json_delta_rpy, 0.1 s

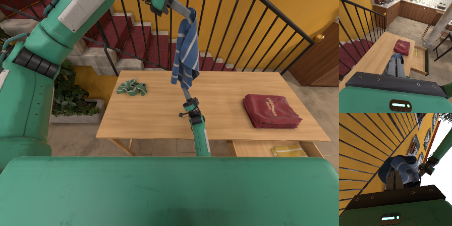R 601 -89 1120, 65 41 64, -74 51 44, 2. L 621 -54 1466, 20 -86 -48, -98 -22 -3, 3. Base. Head 0 57. Camera 125 1 1607, 54 0 -84, 0 -100 0

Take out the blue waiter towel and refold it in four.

{"right": {"position": {"x": 0.2, "y": -5.6, "z": 4.3}, "rotation": {"roll": -3.5, "pitch": -0.5, "yaw": 1.0}, "grip": 0.05}, "left": {"position": {"x": 0.1, "y": 9.0, "z": -4.9}, "rotation": {"roll": 0.5, "pitch": 0.0, "yaw": -1.0}, "grip": 0.00}}
